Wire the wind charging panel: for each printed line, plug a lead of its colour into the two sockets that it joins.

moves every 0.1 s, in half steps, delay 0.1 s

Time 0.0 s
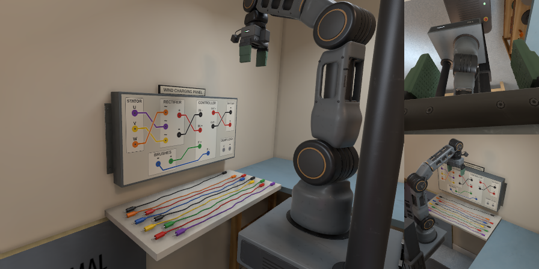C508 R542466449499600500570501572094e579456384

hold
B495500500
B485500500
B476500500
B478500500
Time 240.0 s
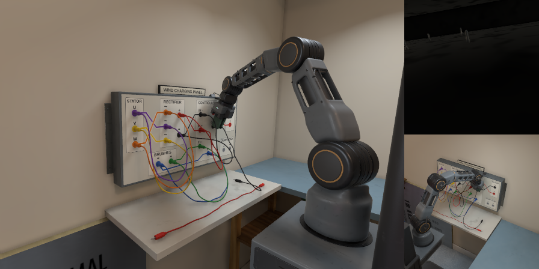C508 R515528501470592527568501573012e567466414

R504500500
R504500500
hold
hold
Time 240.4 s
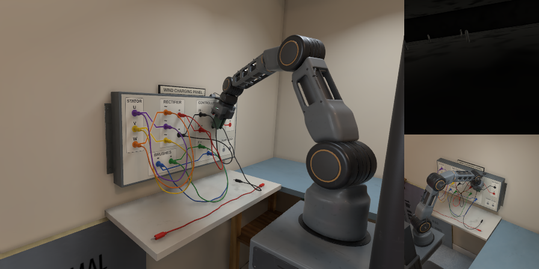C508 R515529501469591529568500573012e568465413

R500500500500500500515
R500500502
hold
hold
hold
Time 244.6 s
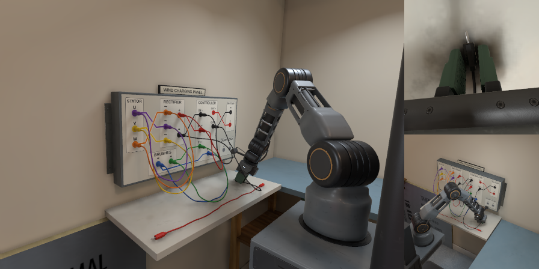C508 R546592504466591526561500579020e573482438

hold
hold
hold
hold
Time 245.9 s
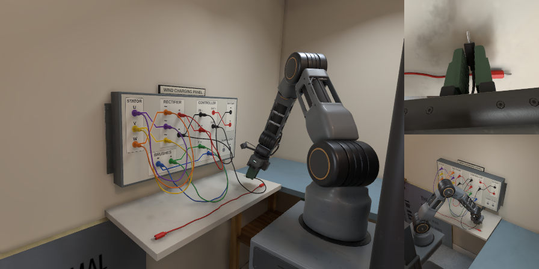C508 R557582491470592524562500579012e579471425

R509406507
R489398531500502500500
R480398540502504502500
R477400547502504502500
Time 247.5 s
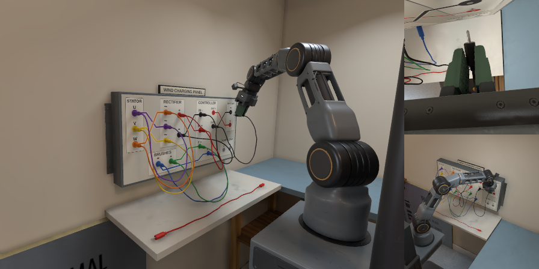C508 R543514517469591529569500573012e576467420

hold
hold
hold
hold
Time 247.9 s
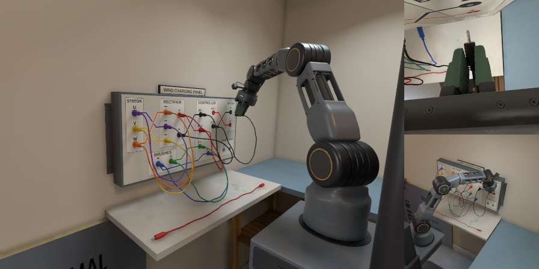C508 R543514517469591529569500572012e576467420

hold
hold
hold
hold
R497492510
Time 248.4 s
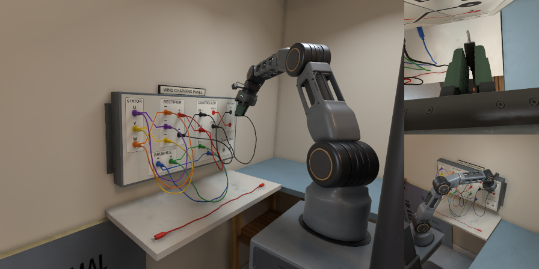C508 R543514517469591529569500572012e576467420

R494484521500498500500
R492486523
R494492517
R491496513
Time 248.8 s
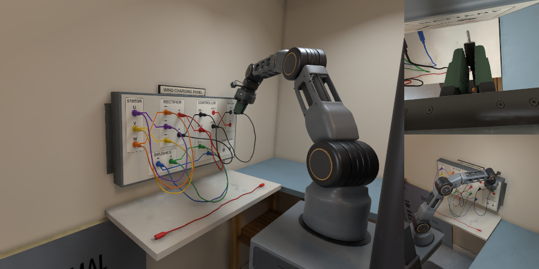C508 R541512521469591529568500573012e575470423

R489500511
R489500513
R487500513
R486500516
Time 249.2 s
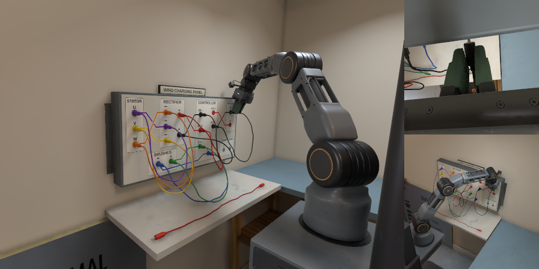C508 R539512523469591528568500573012e574472426

R484500518
R482500518
R480500520
hold
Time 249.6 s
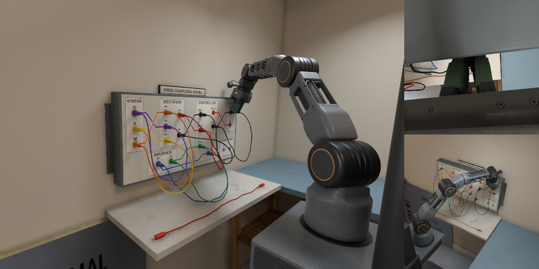C508 R538511525470591527568501573013e573475430

R486502516
hold
R485502514
R487502511504500502515
R495502507
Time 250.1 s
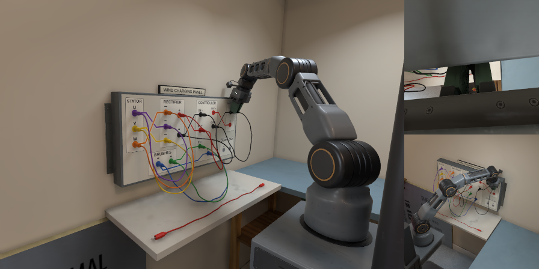C508 R537511525470592527568501573012e572476431

R500502502504500504500
R500502500
hold
hold
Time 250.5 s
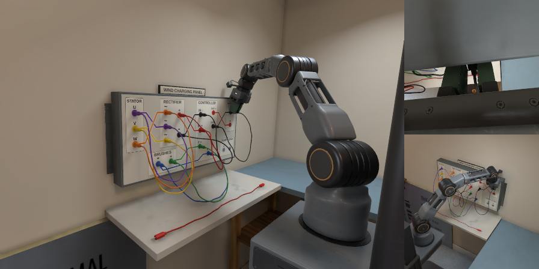C508 R537512525469591528568500573021e573474429

hold
R502500502
hold
hold
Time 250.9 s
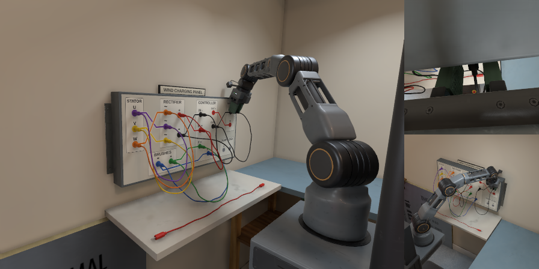C508 R537512525469591529568500573027e573474429

R498500498
hold
R500500498500500500493
R506504495
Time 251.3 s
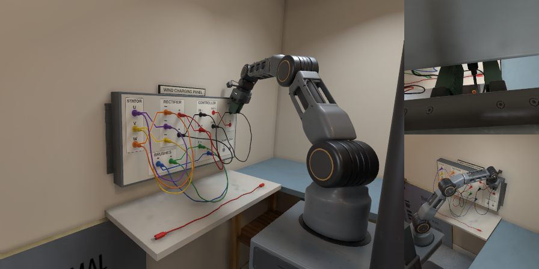C508 R537512525469591529568500573027e573474429

R511508493500502500500
hold
hold
R500500500
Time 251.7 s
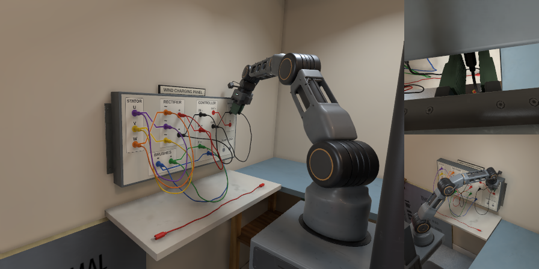C508 R539513524469591529569500573020e574473427

R500500500500500500480
hold
hold
hold
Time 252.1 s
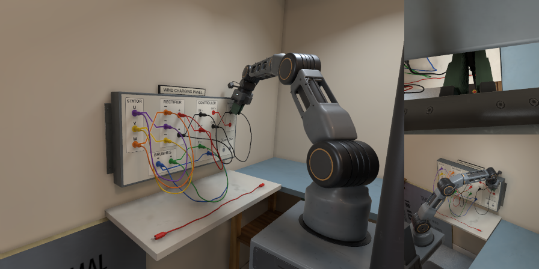C508 R539513524469591529569500573012e574473427

R496500504
R489500511
R484500518
R480500522
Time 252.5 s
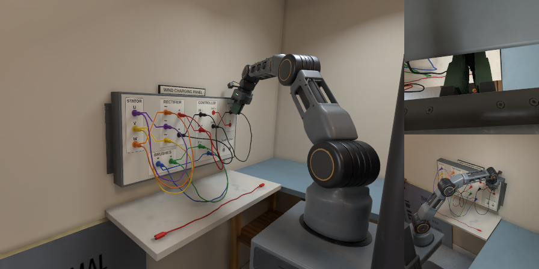C508 R539513524470591528569501573012e573474428

R478500524
hold
R480502522
R482502518
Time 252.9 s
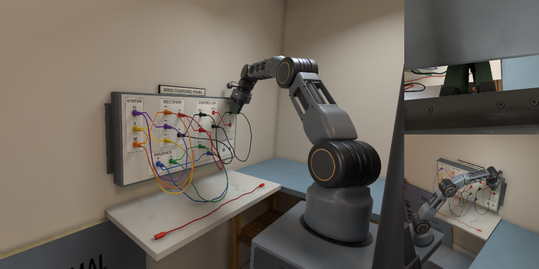C508 R538513525470592527568501573012e572476430

hold
hold
R488500515
R491500511
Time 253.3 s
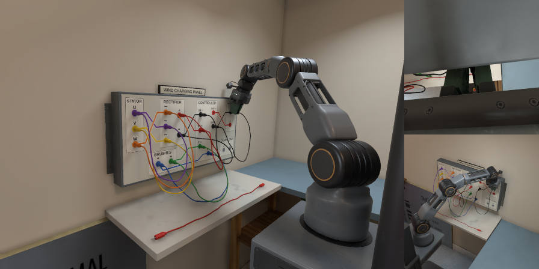C508 R537513525470592527569501573012e572476430

R498500504
R502500500
R502500500
hold
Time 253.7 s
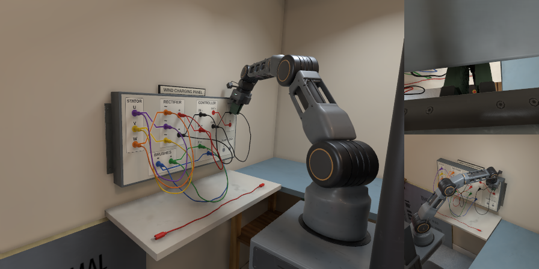C508 R537513525469591529569500573012e573474429

hold
R502500500
R502500500500500500515
hold
R500500502
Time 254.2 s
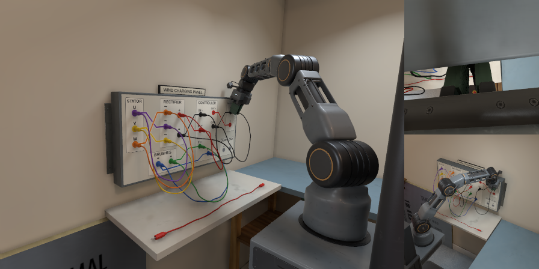C508 R537513525469591529569500573012e573474428

hold
R498500500
hold
hold
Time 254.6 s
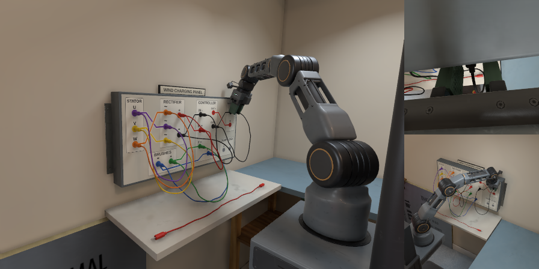C508 R538513525469591529569500573027e573474429

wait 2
R507476489
R513456472500498500500
R508454441500490500500
R499470412500482500497
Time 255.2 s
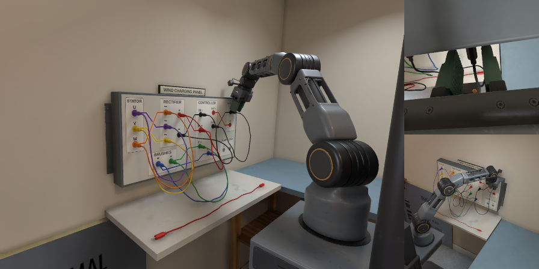C508 R539507521469591529568500574027e575470423

R491478394500478500500
R490482390500478500500
R488484391498478500500
R489486393498478498497
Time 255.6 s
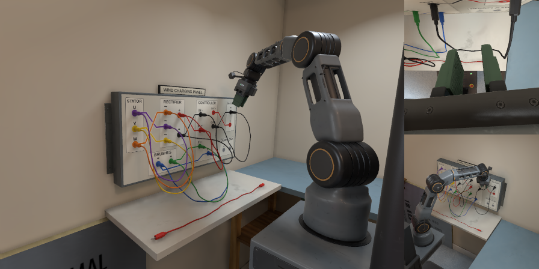C508 R538503502465590525557499582026e577461408

R488488391498476498500
R484492391498476500500
R480502391498474500500
R478510392498474500500
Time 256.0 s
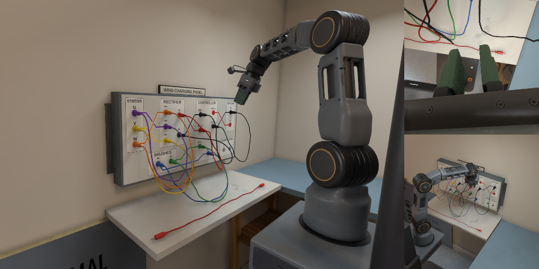C508 R536500479462591519543500590023e581456389

R473522394498474500500
R469530399500472500497
R466540403500472498500
R464548407498472500500
